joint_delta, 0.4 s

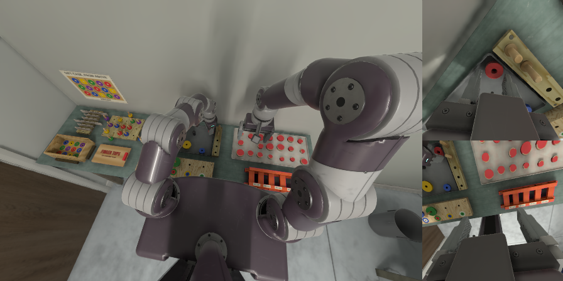R joints -16 11 5 128 0 37 16, 345 -106 319, 0 0 -100, 0 -100 0, 94. L joints -10 60 45 36 0 39 -47, 532 105 32, -1 0 -100, -84 -54 1, 43. Torso joints 836. Base. Camera 7 10 874, 47 7 -88, 16 -99 0

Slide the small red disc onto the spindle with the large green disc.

R500499500501500500500500 L500530491486500490500500 B500500500
